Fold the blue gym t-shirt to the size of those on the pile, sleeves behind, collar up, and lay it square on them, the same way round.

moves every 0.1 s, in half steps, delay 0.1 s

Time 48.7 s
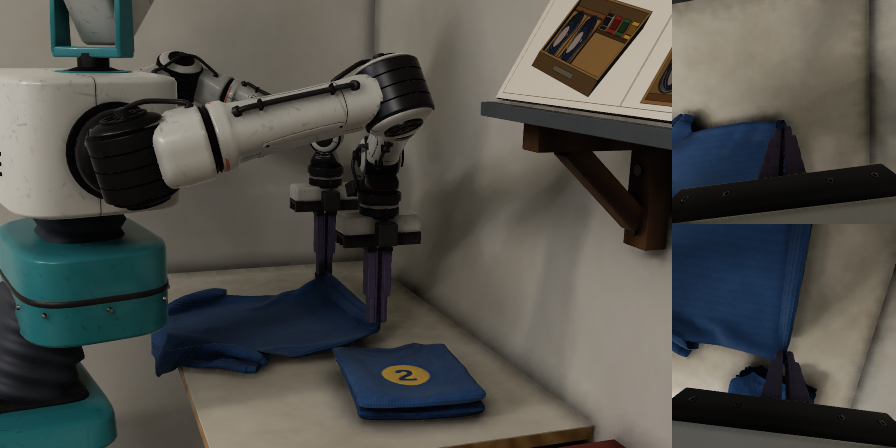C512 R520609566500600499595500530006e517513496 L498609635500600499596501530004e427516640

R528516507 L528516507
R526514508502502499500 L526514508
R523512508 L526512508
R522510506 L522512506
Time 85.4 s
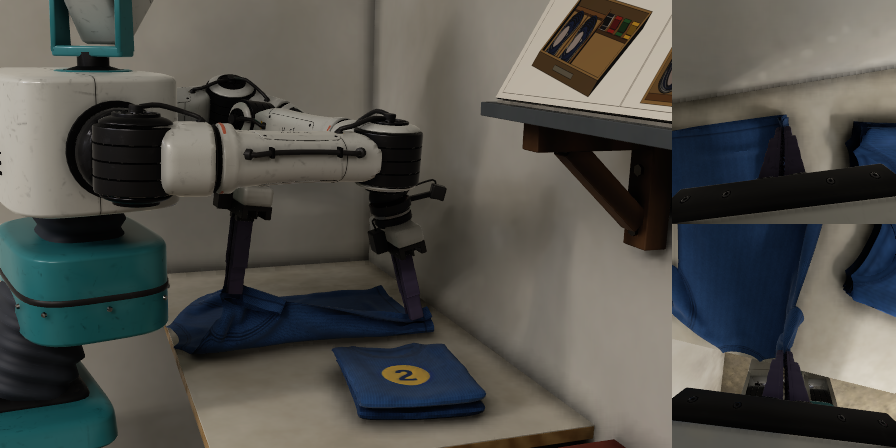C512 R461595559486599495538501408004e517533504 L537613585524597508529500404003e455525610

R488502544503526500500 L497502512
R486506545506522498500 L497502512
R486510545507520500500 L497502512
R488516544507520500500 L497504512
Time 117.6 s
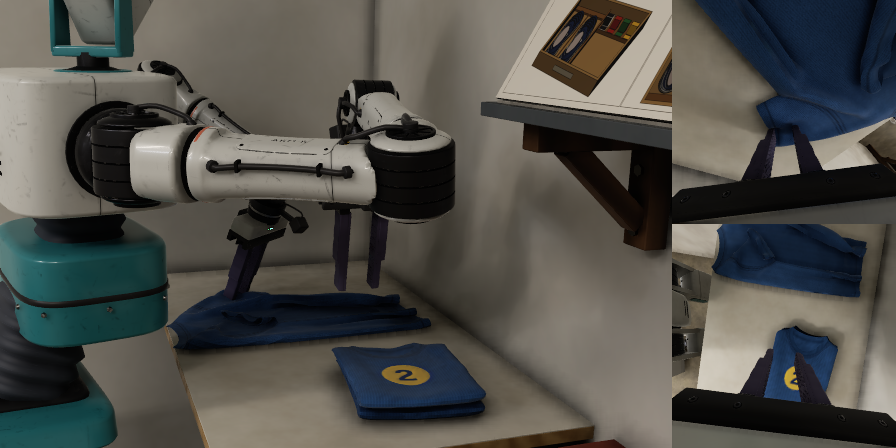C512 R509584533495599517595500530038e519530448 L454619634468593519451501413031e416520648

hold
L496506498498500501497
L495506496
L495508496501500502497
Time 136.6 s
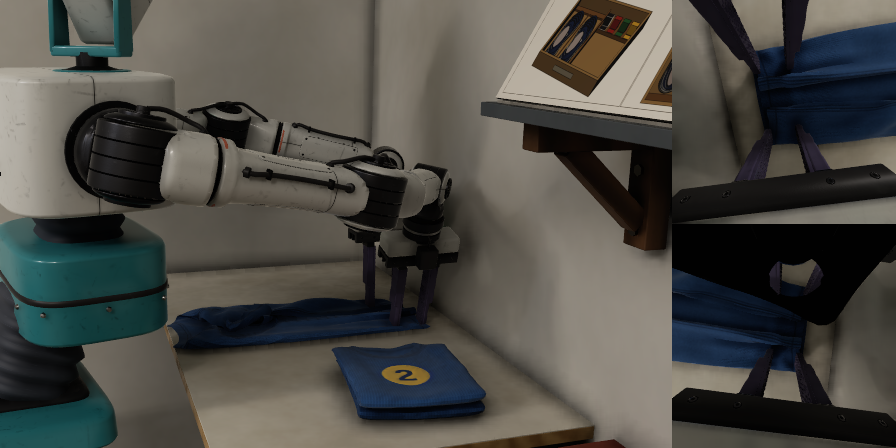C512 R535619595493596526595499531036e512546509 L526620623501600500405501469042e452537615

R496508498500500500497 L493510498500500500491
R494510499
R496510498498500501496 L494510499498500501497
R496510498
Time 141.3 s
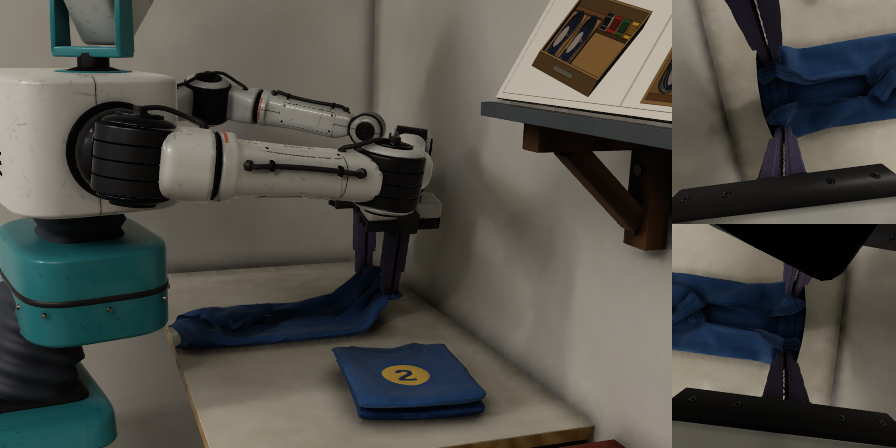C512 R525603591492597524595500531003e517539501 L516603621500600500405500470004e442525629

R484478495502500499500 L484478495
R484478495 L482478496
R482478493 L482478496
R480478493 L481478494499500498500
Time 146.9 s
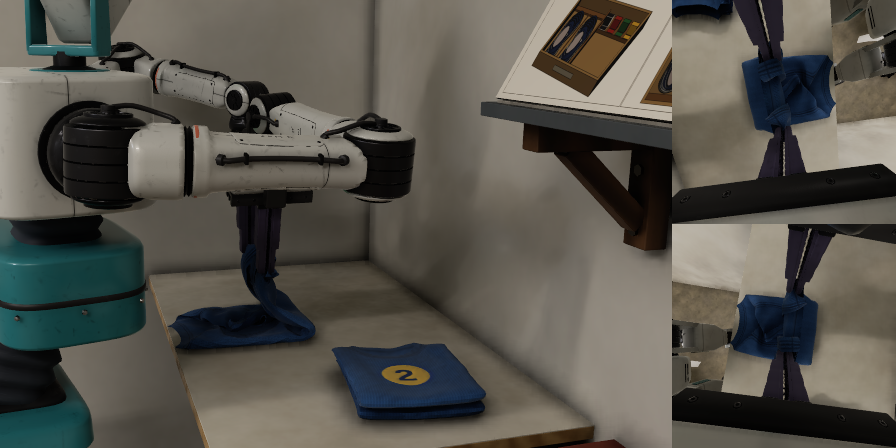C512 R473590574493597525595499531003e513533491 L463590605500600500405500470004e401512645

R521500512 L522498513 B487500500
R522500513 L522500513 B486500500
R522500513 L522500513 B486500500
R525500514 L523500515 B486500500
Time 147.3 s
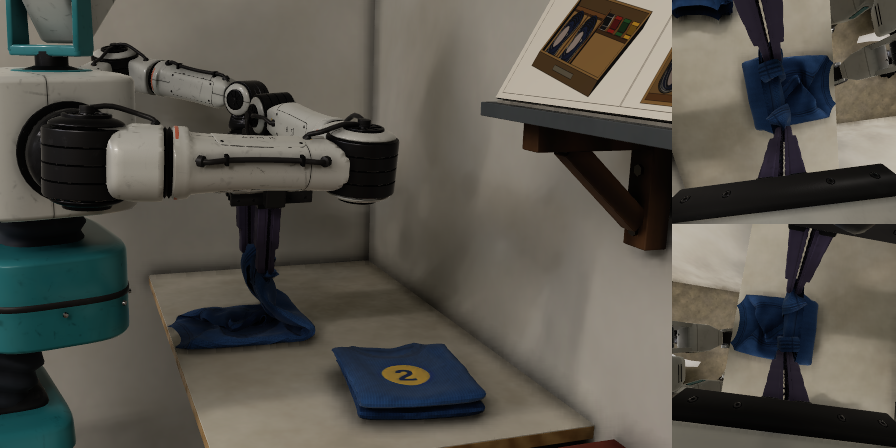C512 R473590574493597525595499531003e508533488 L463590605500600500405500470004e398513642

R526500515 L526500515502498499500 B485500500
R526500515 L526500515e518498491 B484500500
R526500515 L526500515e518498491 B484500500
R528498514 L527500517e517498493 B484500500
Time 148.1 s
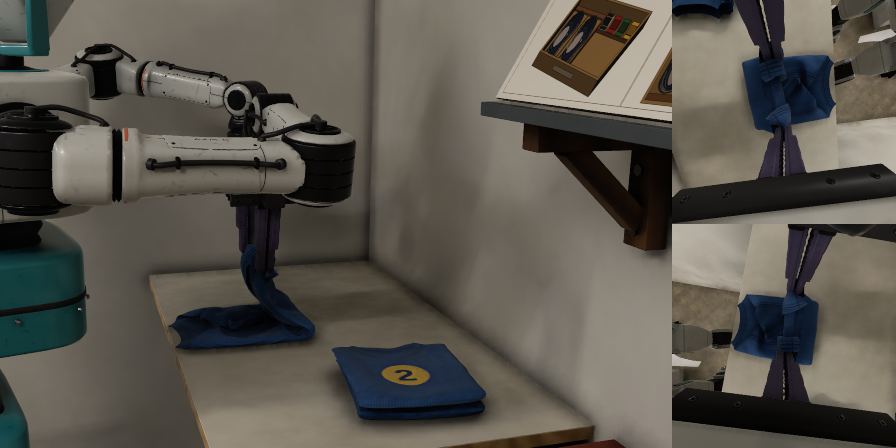C512 R473590573493597525595499531003e495533484 L463590605500600500405500469004e394513632

R529500519 L529500519 B483500500
R527500517 L529500516 B483500500
R529498516 L529500516 B484500500
R529498516 L529500516 B484500500
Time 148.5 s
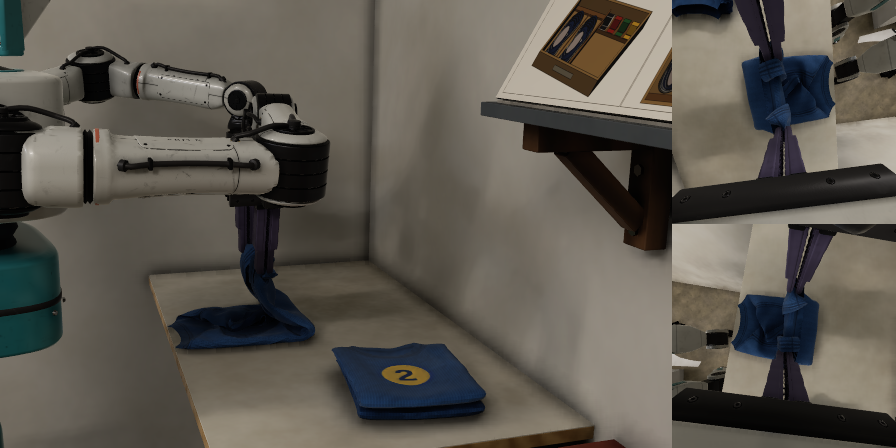C512 R473590573493597525595499531003e488533483 L463590605500600500405500469004e391515626

R527500517 L527500517 B484500500
R526500515 L526500515 B484500500
R526500515 L526500515e518496487 B484500500
R526500515 L525500514 B485500500
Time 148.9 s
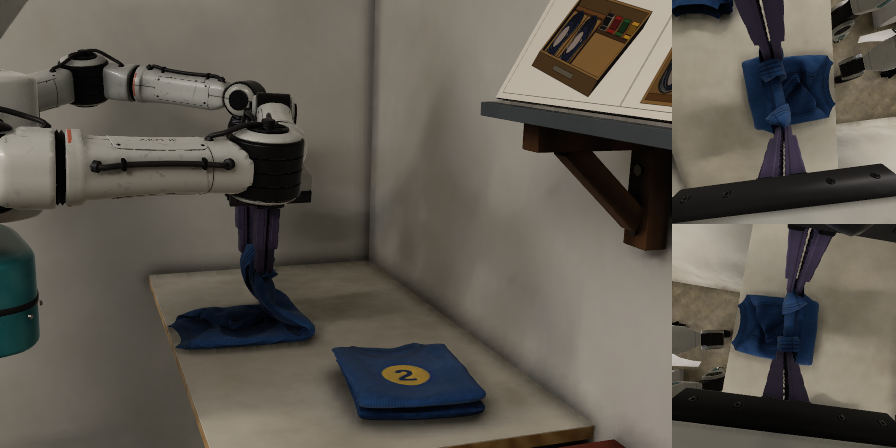C512 R472590573493597525595499531003e480533482 L463590605500600500405500469004e390516620

R525500514 L525498514 B486500500
R524500512 L525500514 B486500500
R524500512 L523502515 B486500500
R522498513 L521500512 B487500500
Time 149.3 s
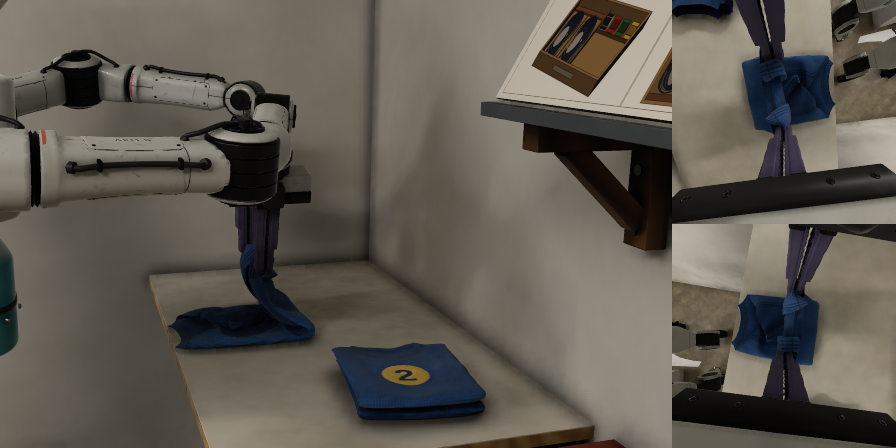C512 R472590573493597525595499531003e473533482 L463590604500600500405500469004e388516614

R521500512 L521500512 B488500500
R520500510 L521500512 B489500500
R519500509 L518500511 B490500500
R514500509 L516500508 B490500500
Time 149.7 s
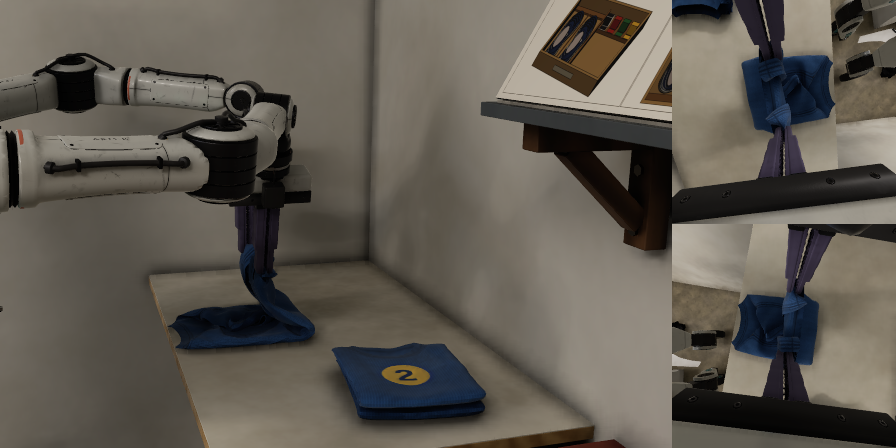C512 R473590573493596525595499531003e467532482 L463590604500600500405500469004e388518608

R514500509 L514500509 B491500500
R513500508 L513500508 B492500500
R512500506 L513500508 B493500500
R511502505 L510500507 B494500500
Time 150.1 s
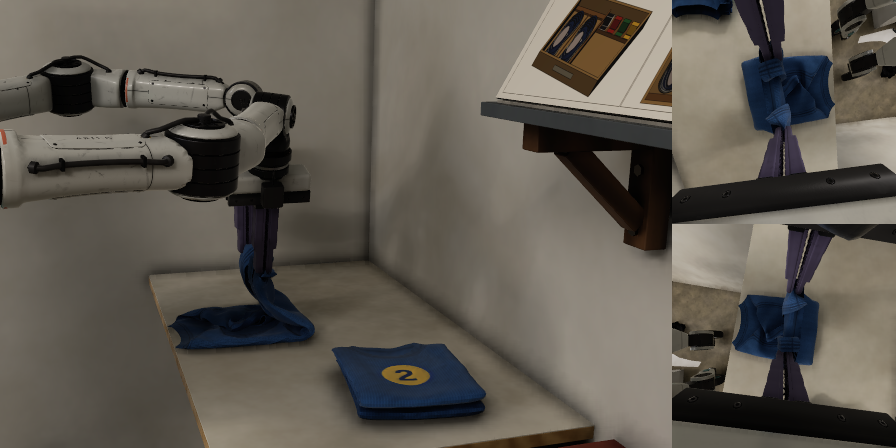C512 R472590573493596525595499531003e462532483 L463590604500600500405500469004e387519604

R509500506 L508500504 B495500500
R506500505 L505500504 B496500500
R505500504 L505500504 B497500500
hold
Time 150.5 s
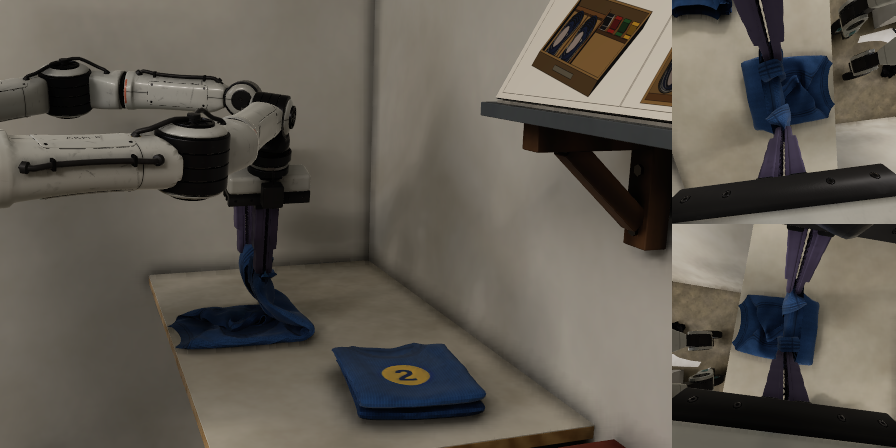C512 R472590573493596525595499531003e459532483 L462590604500600500405501469004e387519601

R503500500 L503502500
hold
hold
hold
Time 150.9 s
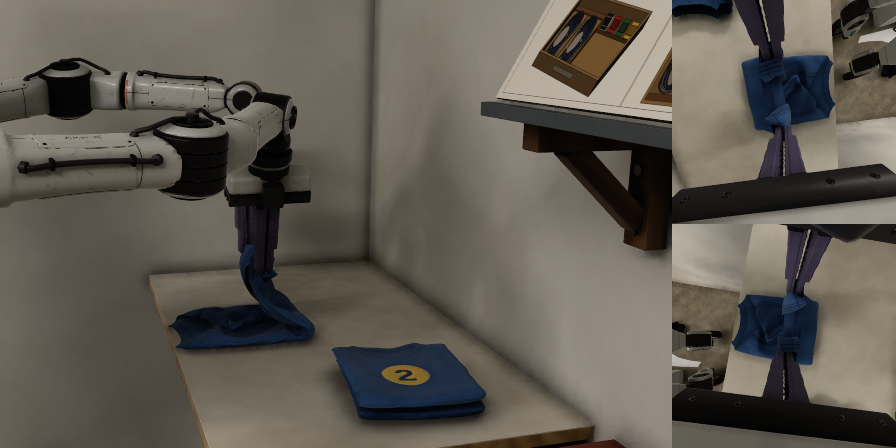C512 R472590573493596525595499530003e458532484 L463590604500600500405500469004e387520600

R496504498500500497500 L496504498500500497500
R490508497 L492508499
R489510498502500496500 L489508498501500494500
R490510497501500494500 L488510497501500494500
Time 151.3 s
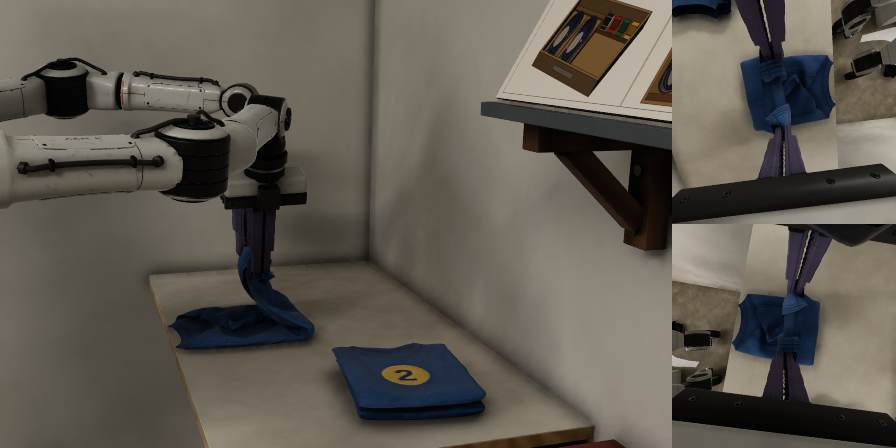C512 R471591573495596526595497530003e459532483 L462591604502600501405502469004e386520602

R488510494501502494500 L485512496501502494500
R484512495502502493500 L485512496500502493500
R484514495502500493500 L484514495500500493500
R484514495502500493500 L484514495500500493500
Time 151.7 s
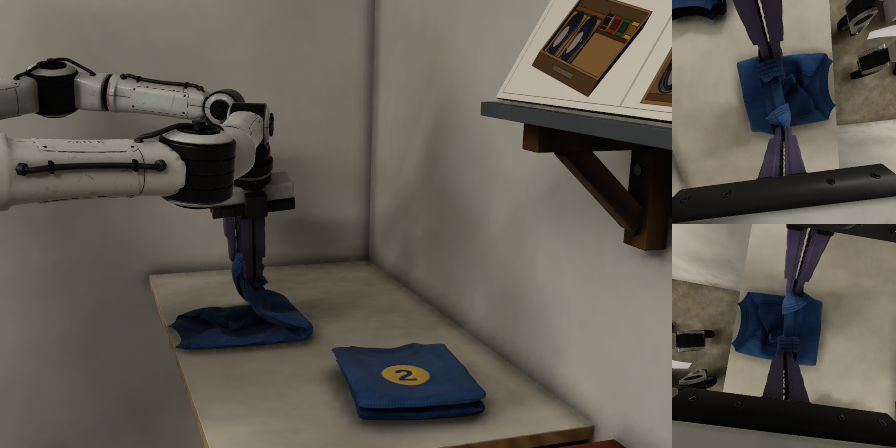C512 R468594572500596527595492530003e461533479 L458594603508600501405508470004e379520607

R482516496502500493500 L482516496501502492500
R481516494501500492500 L481516494501502492500
R481516494501500492500 L481516494500502490500
R482516496501500492500 L481516494500502490500
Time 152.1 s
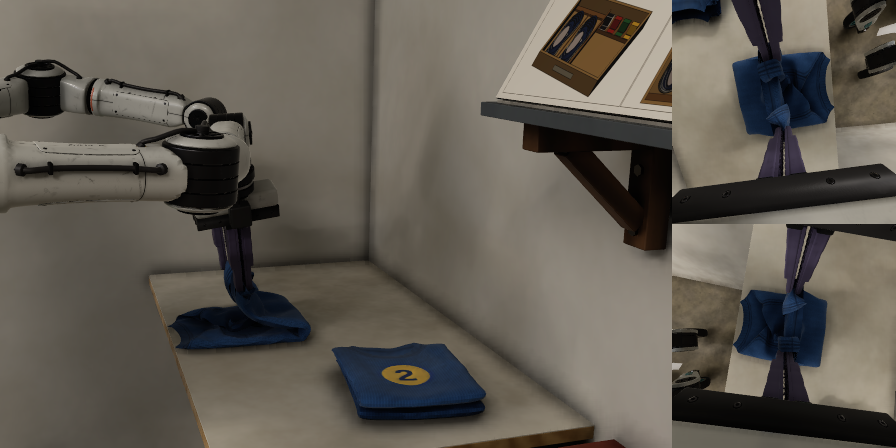C512 R464597571506596529594485529003e462535476 L454597602514599502405514471004e372520612

R482518496503502490500 L481518494500500490500
R481518494503502490500 L482518496500500490500
R482518493503500490500 L482518496502502489500
R484516495503500490500 L482516496502502489500e468500514
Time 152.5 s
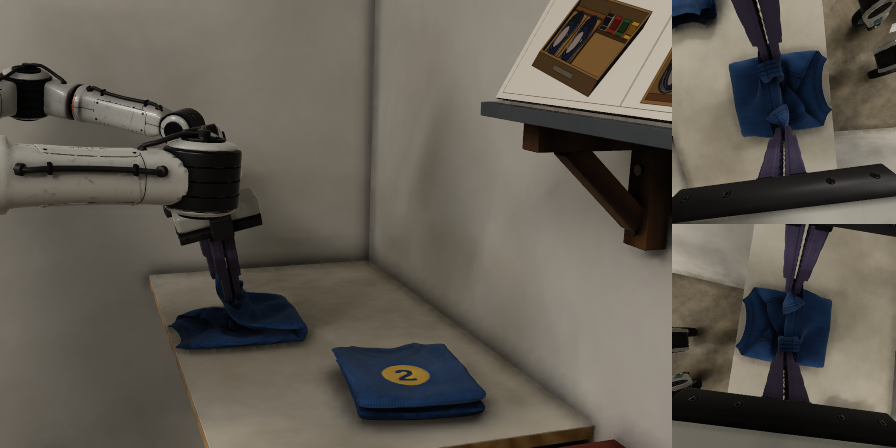C512 R460601570513594531593478528003e463536475 L450601601522597503407522472004e364522617

R484516495503500490500 L485516496500500490500
R484516495503500490500 L485514496500500490500
R485516496503500490500 L485516496500500490500
R485514496501500492500 L486514495500502490500
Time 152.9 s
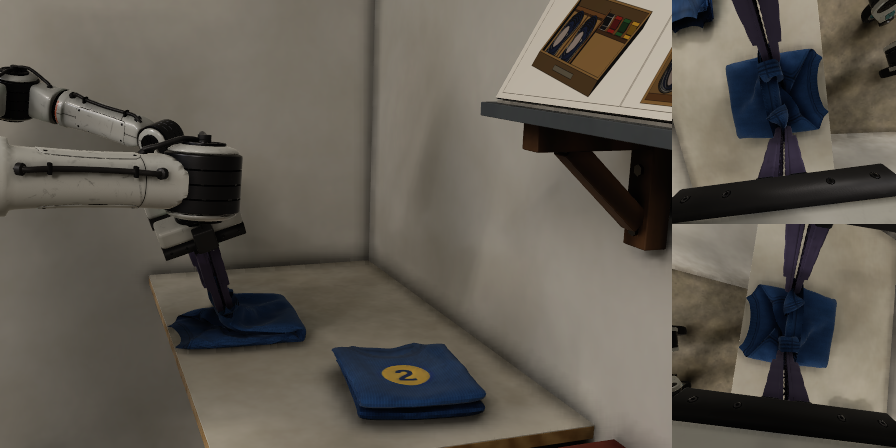C512 R456605569520592533592470527003e463537474 L447605600530595503409530472004e357523620

R486512498501500492500 L486514495501502492500
R488514497503500490500 L488512497501500492500
R488512497504500492500 L489512498500500493500
R488510497502500493500 L489512498500500493500
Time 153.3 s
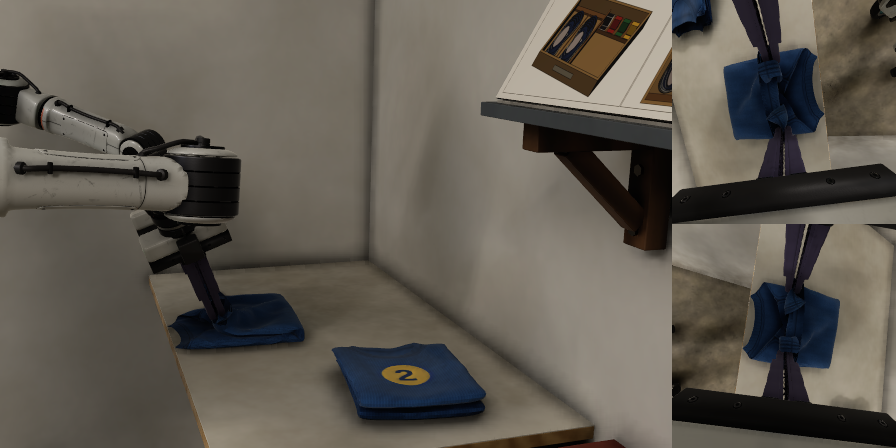C512 R453608568526590535589464527003e463538475 L444608599537593504411536473004e352525621

R490510497501500494500 L490510497500500493500
R493510498501500494500 L493508498501500494500
R495508496501500494500 L493506498501502494500
R496506498501500494500 L494506499501500494500
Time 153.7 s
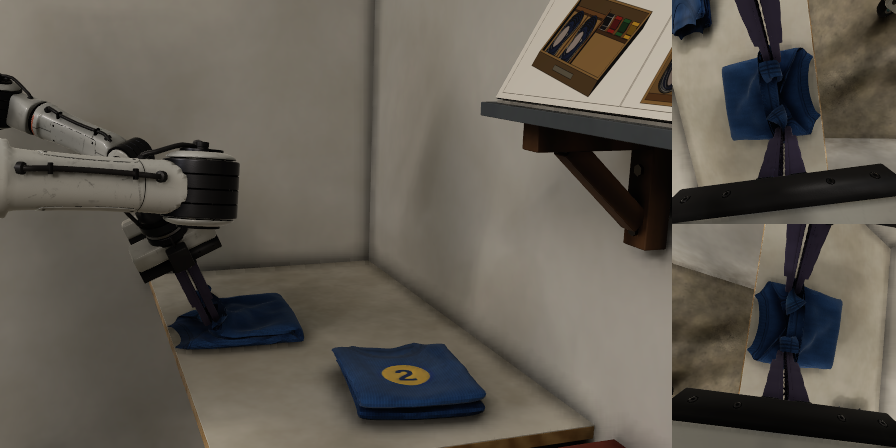C512 R452610567530588536588459526003e462539475 L442610598541591504413540473004e348527622

R497504500 L497504500500500497500
hold
R500500500
hold
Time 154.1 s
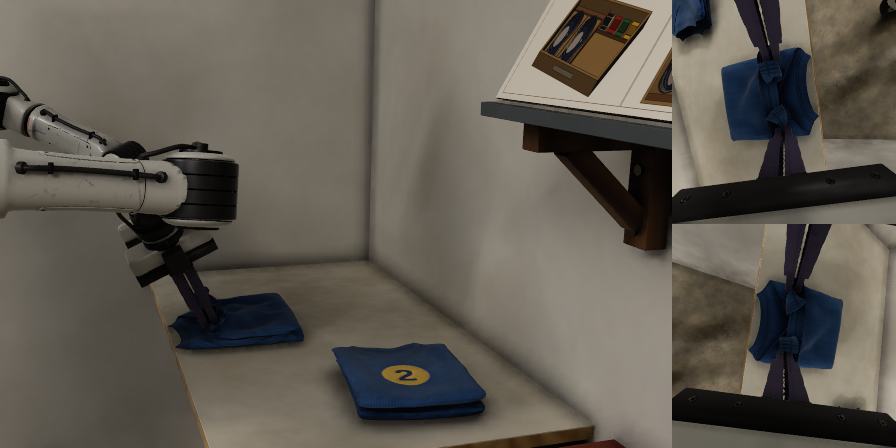C512 R451610567532588536587458526003e462540476 L441610598543590504413542474004e346527623

L500500500
R500504500 L500504500
R497508500 L497508500
R497508500 L497508500
R497506500500498500500 L497506500
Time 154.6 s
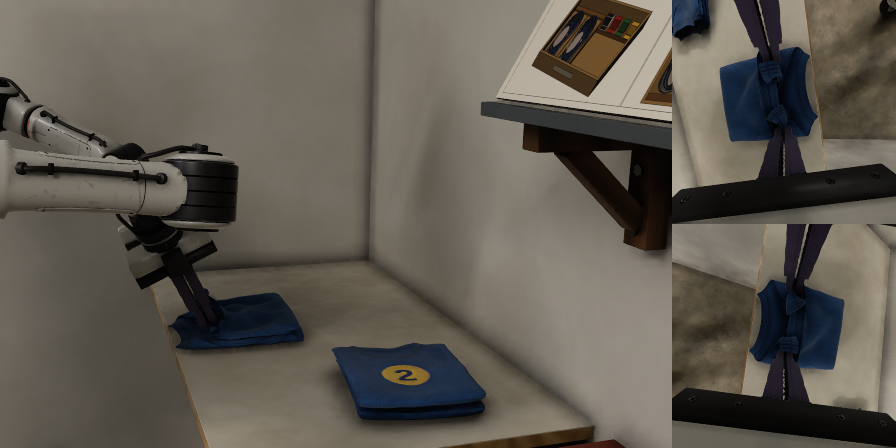C512 R451611567532588536587458526003e462540476 L441611598543590504413542474004e346528623

R497504500 L497504500
R499504498500500500510 L498504501502500499510
R499502498500500500506 L498502501502500499506
L497500500500500500500
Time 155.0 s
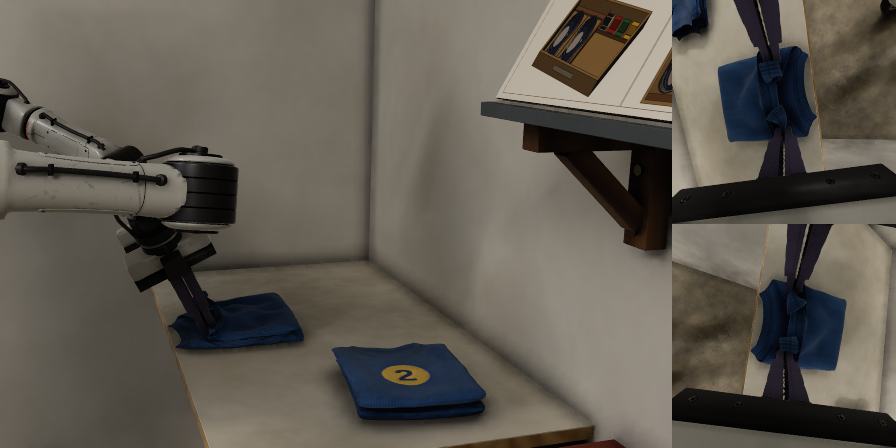C512 R450612567531588537587458527003e462541476 L441612598543590504413543474004e346528623

hold
R500498500
hold
L500500500500500500497
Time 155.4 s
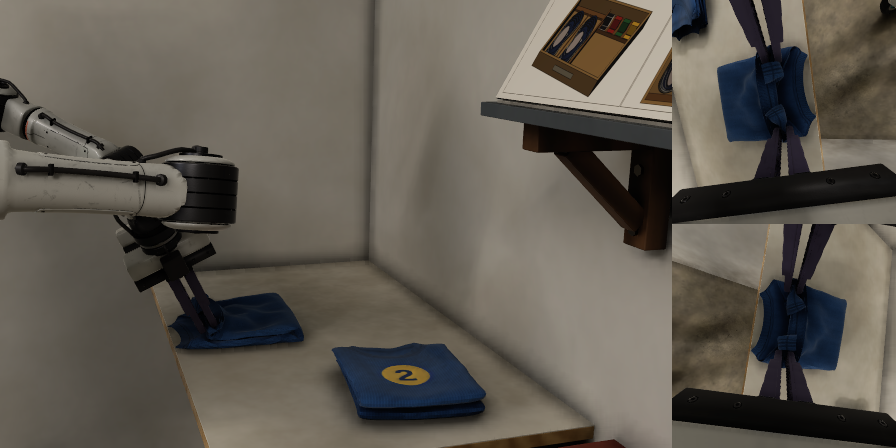C512 R450612567531588537587458527009e462541476 L441612598543590504413542474010e346528623

hold
L500500500500500500505
hold
hold
hold
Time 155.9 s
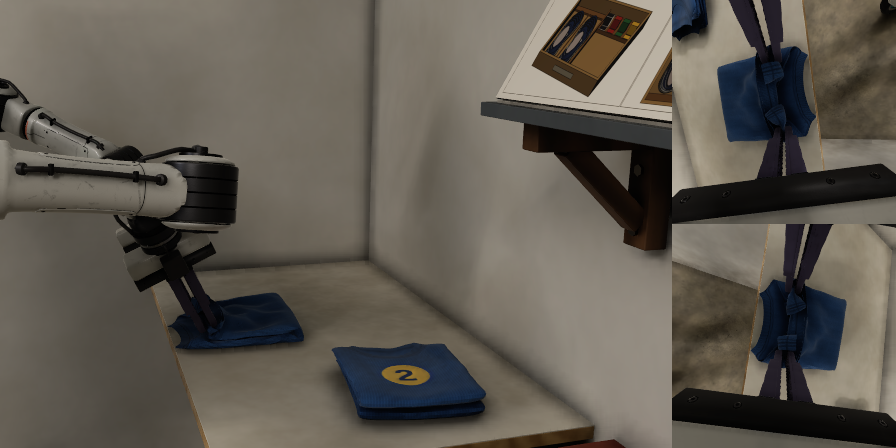C512 R450612567531588537587458527009e462541476 L441612598543590504413543474011e345528623

L500500500500500500497
hold
hold
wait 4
L500500500500500500504
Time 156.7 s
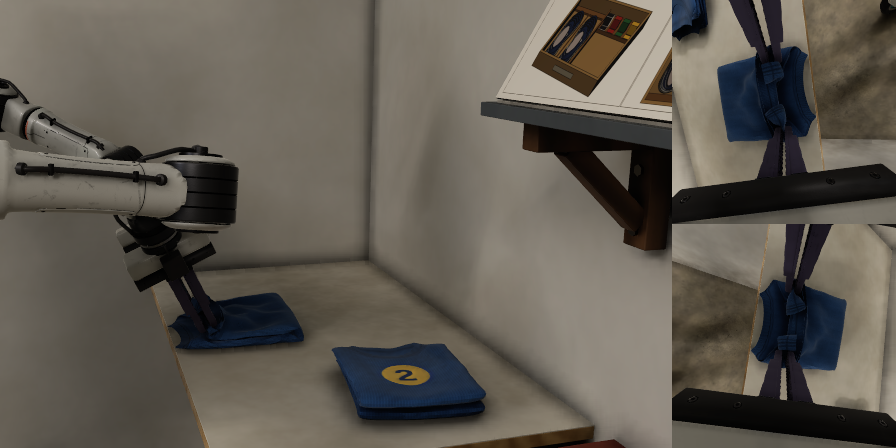C512 R450612567531588537587458527009e462541476 L441612598543590504413543474006e345528623

hold
hold
hold
hold
R500500500500500500510 L500500500500500500510
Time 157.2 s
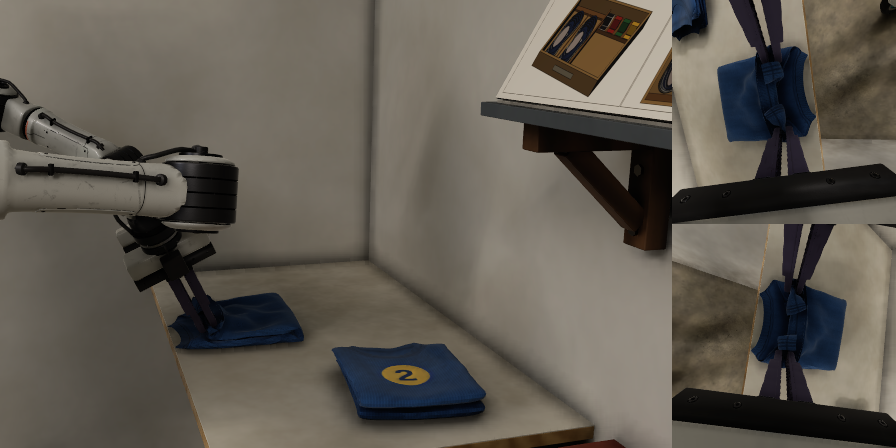C512 R450612567531588537587458527009e462541476 L441612598543590504413543474009e346528623

L500498500
R499498498500500500520 L500496500500500500510
R497496500 L500496500
R498494501500500500507 L500496500500500500507
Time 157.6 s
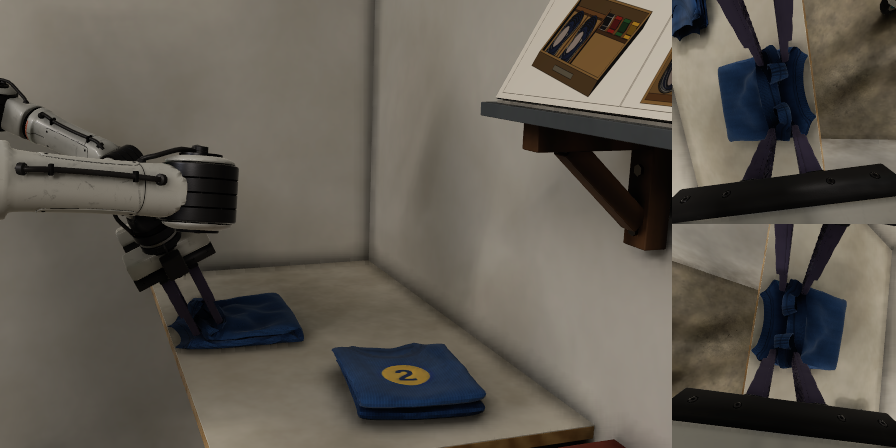C512 R450612567531588537587458527029e462540476 L441612598543590504413542474029e345528623

R498494501 L499494498
R499494498500500503500 L497492500498500501500
R496492498499500506500 L497492500498500504500
R497490500499500506500 L497490500498500507500
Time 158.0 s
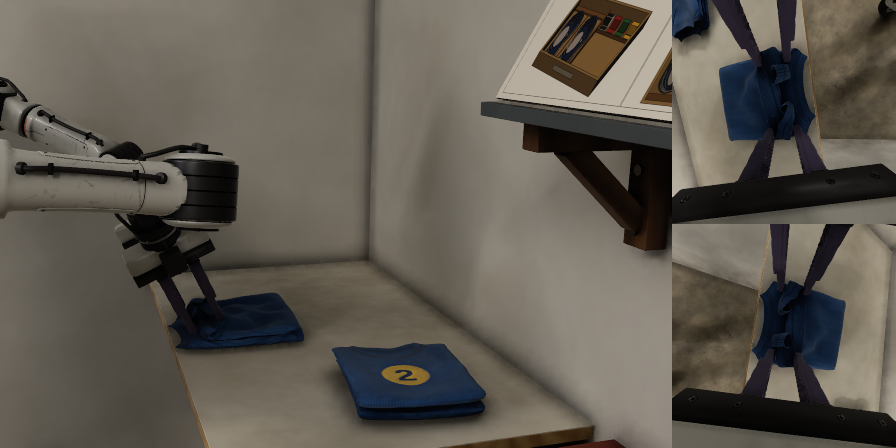C512 R449611567530588536587459527036e462540476 L440610598542591503413542474036e345528623

R497488500498500507500 L496488498499500508500
R496486498498500507500 L497488500499500508500
R497486500498500507500 L497488500498500507500
R497488500497500510500 L497486500498500507500
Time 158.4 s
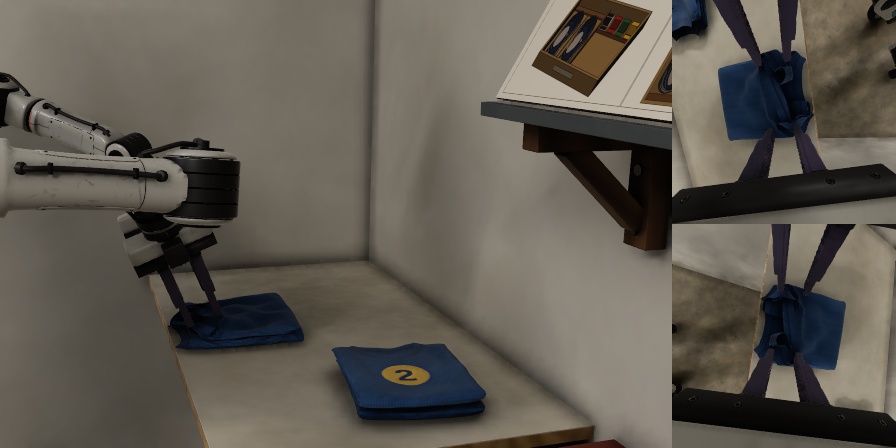C512 R449608566526590535589464528036e463539475 L439608598537593502411536473036e347526623

R500488500495500511500 L498488501498500511500
R503488500497500512500 L503488500497500512500e527486493
R506490501497500512500 L506488501497500512500e528482492
R507490502497500512500 L507488502497500512500
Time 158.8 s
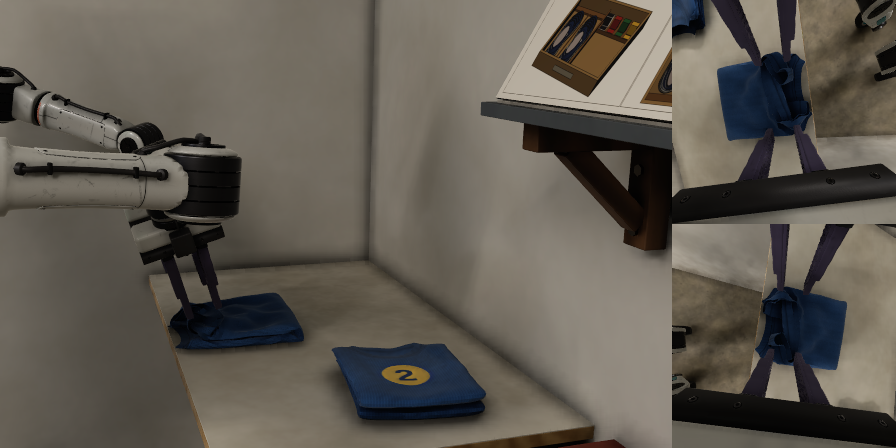C512 R449605567518593533592472528036e463538474 L440605598530596500408528472036e350524622

R511488505497500512500 L510490503497500512500
R514486505497500512500 L514488505497500512500
R517486503497500512500 L516486505497500512500
R518488504497500512500 L518486504497500512500
